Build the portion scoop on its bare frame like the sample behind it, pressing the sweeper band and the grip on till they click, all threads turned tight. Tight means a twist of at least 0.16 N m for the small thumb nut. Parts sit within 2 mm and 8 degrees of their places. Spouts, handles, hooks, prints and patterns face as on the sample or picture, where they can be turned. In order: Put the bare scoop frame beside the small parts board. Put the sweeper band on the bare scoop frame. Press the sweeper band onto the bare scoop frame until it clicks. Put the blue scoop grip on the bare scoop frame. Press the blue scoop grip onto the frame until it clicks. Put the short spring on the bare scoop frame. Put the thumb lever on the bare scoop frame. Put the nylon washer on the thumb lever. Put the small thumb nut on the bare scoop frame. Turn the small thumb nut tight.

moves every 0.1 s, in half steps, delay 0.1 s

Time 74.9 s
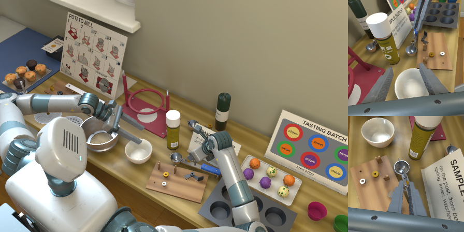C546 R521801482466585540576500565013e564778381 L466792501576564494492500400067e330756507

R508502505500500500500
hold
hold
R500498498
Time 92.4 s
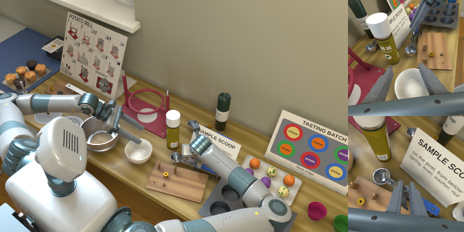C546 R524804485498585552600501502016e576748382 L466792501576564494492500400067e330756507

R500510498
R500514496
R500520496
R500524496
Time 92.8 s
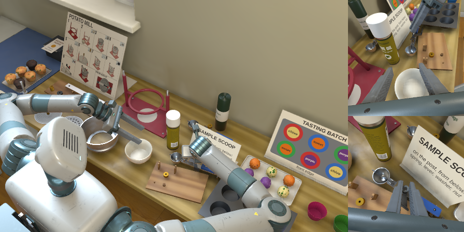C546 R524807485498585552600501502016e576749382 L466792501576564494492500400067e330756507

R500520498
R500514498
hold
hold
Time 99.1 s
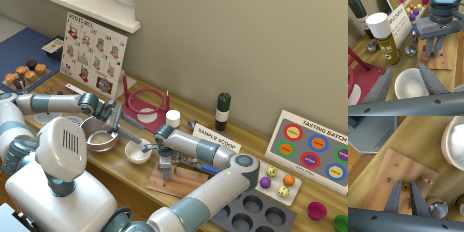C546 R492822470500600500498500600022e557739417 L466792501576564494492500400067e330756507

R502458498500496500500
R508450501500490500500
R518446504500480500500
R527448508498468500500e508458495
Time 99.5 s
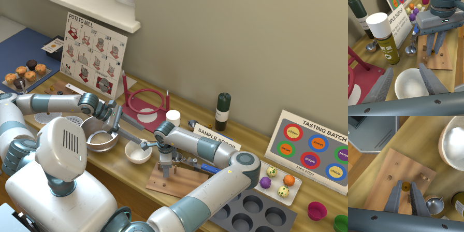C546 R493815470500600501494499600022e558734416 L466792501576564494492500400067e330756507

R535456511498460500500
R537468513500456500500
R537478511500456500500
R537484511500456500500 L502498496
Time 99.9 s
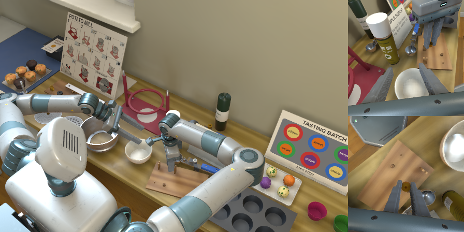C546 R499808473500600500471500596022e560729414 L466792501576564494492500400067e330756507

R539486512500456500500 L513500489500498500500
R539486513500456500500 L530506483500496500500
R539486513500456500500 L553512471500492500500
R539486512500456500500 L572518462500488500500e585558518
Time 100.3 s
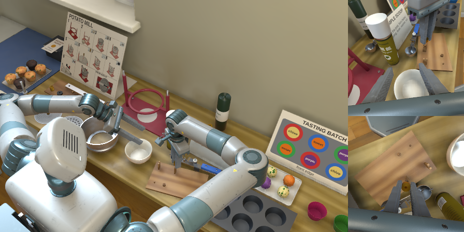C546 R505806475500600500447500585022e562727412 L469793500576564495493500400067e335760508

R539488512502456500500 L588522456500486500500
R537488511502456500500 L596526454502484500500
R537488511502456498500 L592530460502486500500
R537486513500456498500 L583534471502490500500
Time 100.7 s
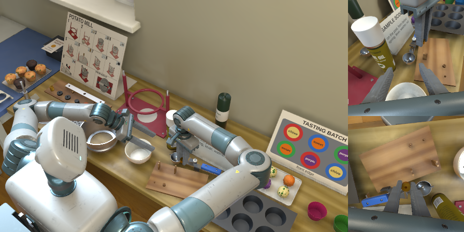C546 R512804478500600500427500568022e564726410 L484797493576565501501500400067e354773510

R537486513500456498500 L572536482500492500500
R537488513500456500500 L565538490
R537492513500456500500 L563540496
R537496511500456500500 L558542499e553528491
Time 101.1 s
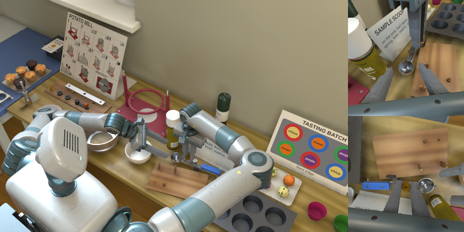C546 R518803480500600500412500547022e564725409 L496804490576565504505500400067e367782508

R531504509500462500500 L550538502
R526510506500470498500 L538528503
R514510503500482498500 L522516500
hold
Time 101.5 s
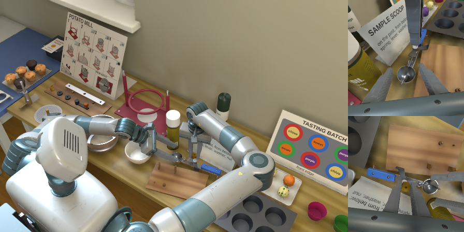C546 R524804482500600500404500527022e565726409 L505810491576565504505500400067e373785507

R500500500502496500500
hold
L500498498
hold
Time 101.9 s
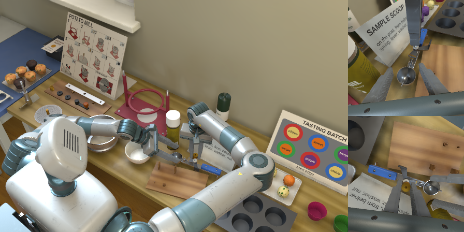C546 R524804483501600500403500524022e565726408 L505811491576565504505500400067e373785507

L502502500
L502506502500500498500
L502512502
L502516502
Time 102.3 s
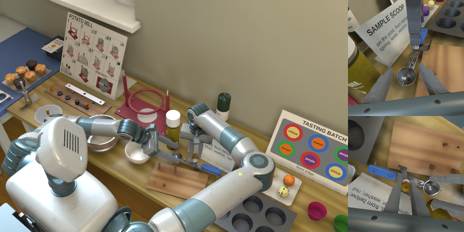C546 R524804483500600500403500524022e565726408 L506812491577564504505500400067e373786506

L500520500
L500520498
L500518496
L500512498
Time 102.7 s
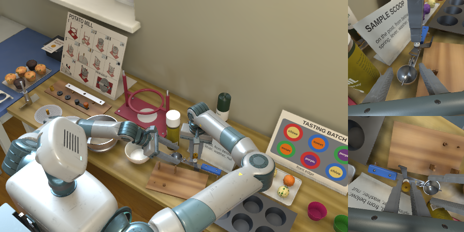C546 R524804483500600500403500524022e565726408 L506815492577564504505500400067e372787505

L498508498
hold
hold
hold
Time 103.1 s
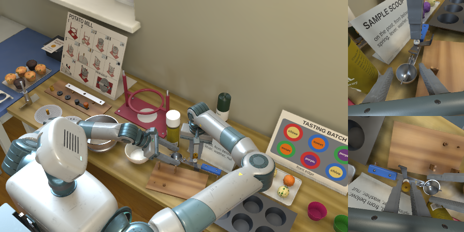C546 R524804483500600500403500524022e565726408 L506817492577564504505500400067e372788505

L500498498
hold
L500498498500500500480
hold
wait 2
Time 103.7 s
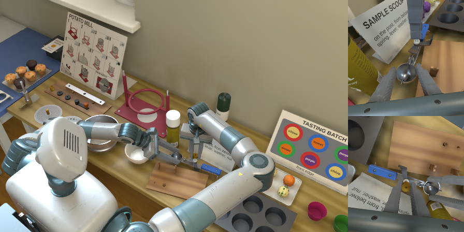C546 R524804483500600500403500524022e565726408 L506817492577564504505500400052e372788505

hold
L500498498500500500493
L500498498500500500504
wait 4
R500500496
R500502496498500502500
R500504496
R500506498
R500510498
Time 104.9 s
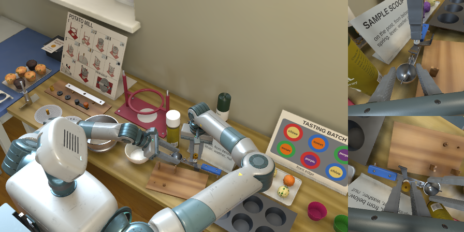C546 R524805482500600499403500524022e565727408 L506817492577564504505500400052e372788505

R500512498 L498498498
R500512498
R500512498
R498510498
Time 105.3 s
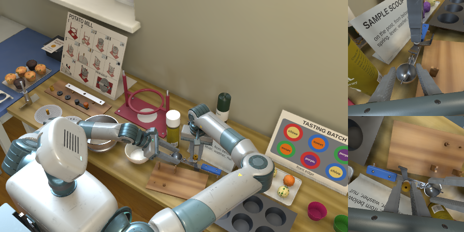C546 R524807483500600499403500524022e565728409 L506817492577564504505500400052e372788505

R498508498
hold
hold
R500502498500544498500
R500502498500590498500e498498504
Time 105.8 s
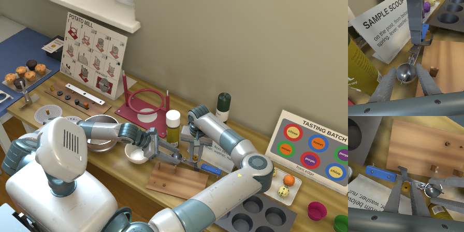C546 R524808483500600499403500525022e565729409 L506817492577564504505500400052e372788505

R500504498500622498500 Le504496502
R500504498500632500500
R500504496500636500500
R500504496500638498500
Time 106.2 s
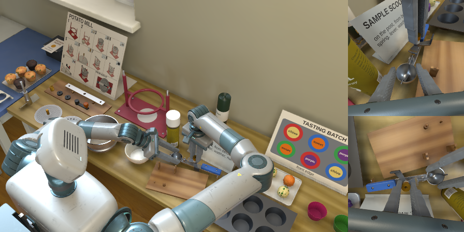C546 R524808483500600500441500580022e565728409 L506817492577564504505500400052e372788505

R500504496500636498500
R500504496500636498500
R500504496500636500500
R500504496500636500500
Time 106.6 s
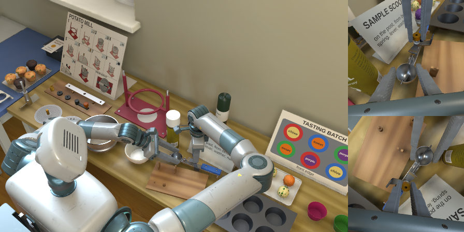C546 R524808483500600500517500599022e565729409 L506817492577564504505500400052e372788505

R500504496500636500500
R500504496500638500500
R500504496500638500500
R500504496500638500500e498502504
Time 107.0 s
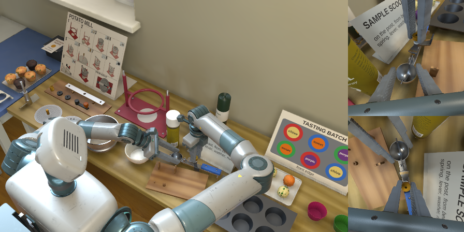C546 R524808483500600500583500556022e565730408 L506817492577564504505500400052e372788505

R500504496500636500500
R500504496500636500500
R500504496500636500500
R500504496498636500500
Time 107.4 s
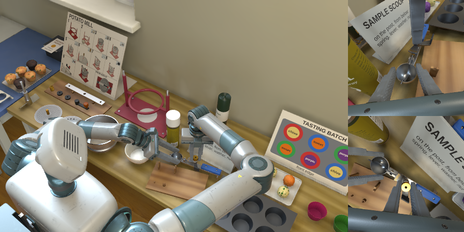C546 R524808483500600500598500480022e565730408 L506817492577564504505500400052e372788505

R500504496498636500500
R500504496500636500500
R500504496500636500500
R500504496500638500500
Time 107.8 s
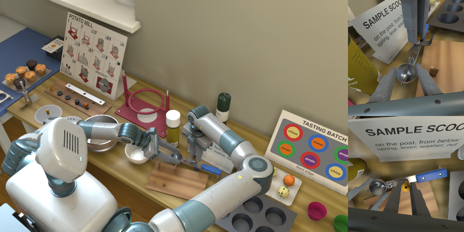C546 R524808483500600500554500416022e565731408 L506817492577564504505500400052e372788505

R500504496498638500500
R498504496498636500500
R498504496498636500500e498504502
R498504496500628500500
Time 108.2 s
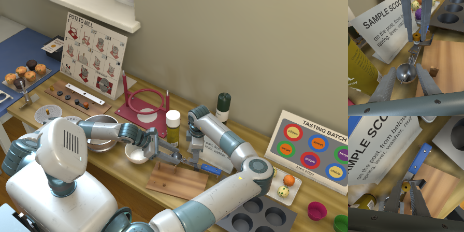C546 R524808483500600500476500403022e565732408 L506817492577564504505500400052e372788505

R498504496500592500500
R500504496498550500500
hold
hold
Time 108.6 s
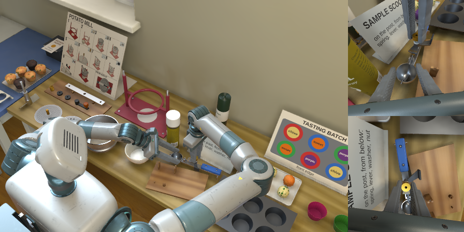C546 R524808483500600500433500426022e565732408 L506817492577564504505500400052e372788505

hold
hold
R498504496500454500510
R498504496500408500508
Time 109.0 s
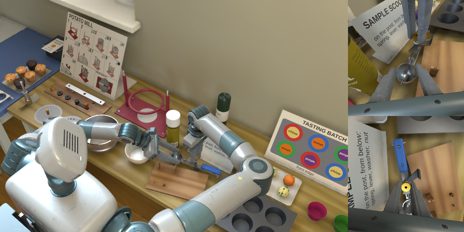C546 R524808483500600500433500426023e565732408 L506817492577564504505500400052e372788505

R498502498500372500500
R500498498500362500500
R500496498500360500500
R500496498500360500500
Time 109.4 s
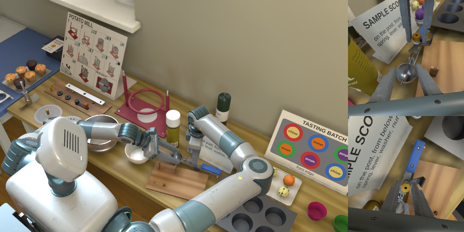C546 R524809483500600500499500400030e565732408 L506817492577564504505500400052e372788505

R498498498500360500500
R498498498500360500500e498492504
R498498498500360500500
R500498498500360502500
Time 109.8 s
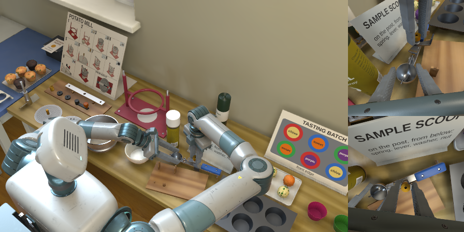C546 R524809483500600499573499432030e565731409 L506817492577564504505500400052e372788505

R500498498500360502500
R500498498500360502500
R500498498502358500500
R500498498502358500500
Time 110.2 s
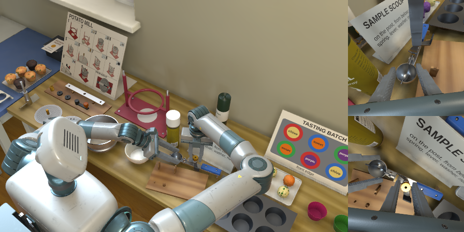C546 R524809483500600499600500508030e565731409 L506817492577564504505500400052e372788505

R500498498500360500500
R498498498500360500500e498494504
R498498498500360500500
R498498498500360502500
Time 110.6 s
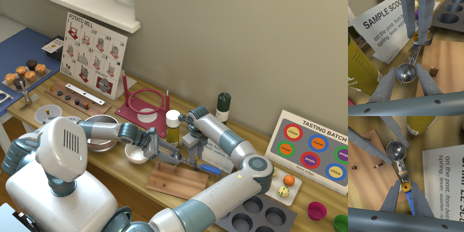C546 R524809483500600500561500579030e565730409 L506817492577564504505500400052e372788505

R500498496500360502500
R500498496500360500500
R498498496500358500500
R498498498500358500500
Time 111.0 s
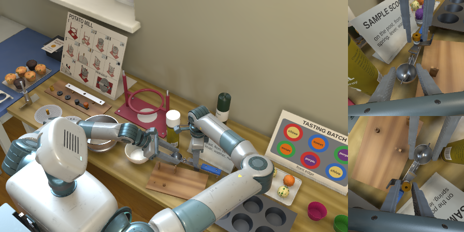C546 R524809482500600500482500598030e565729408 L506817492577564504505500400052e372788505

R498498498500360500500e495492508
R500498498500360500500
R500498498500360500500
R500498498500360500500
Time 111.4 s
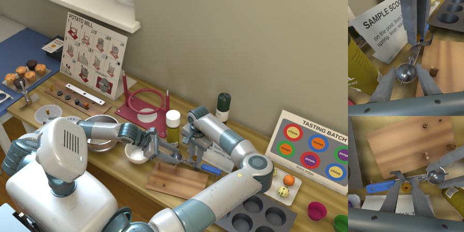C546 R524809482500600500415500553030e565728409 L506817492577564504505500400052e372788505

R500498498500360500500
R498498498500374500486
R498498498500452500500
R500498498500540500500
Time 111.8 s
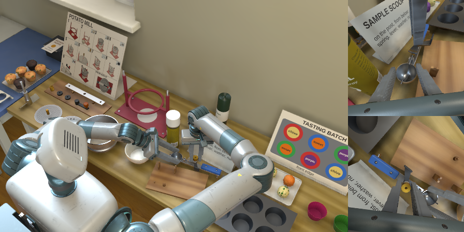C546 R524809482500600500403500478022e565728409 L506817492577564504505500400052e372788505

R500498498500606500500
R500498498500632500492e498498504
R500498498500640500500
R500498498500640498500
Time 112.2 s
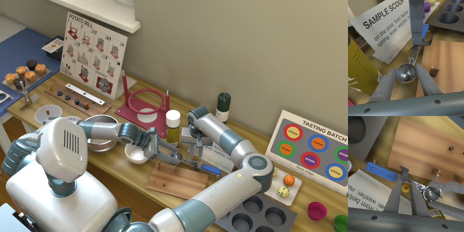C546 R524809482500600500406500534022e565728409 L506817492577564504506500400052e372788505

R500498498500640498500
R500498498500640500500
R500498498500642500500
R500498496500642498500
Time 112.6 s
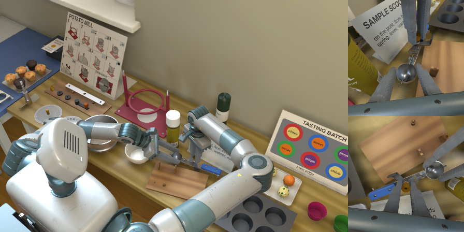C546 R524809483500600500461500592022e565729409 L506817492577564504506500400052e372788505

R502498496500640498500
R500498496500640498500
R502498496500640500500
R500498496500642500500
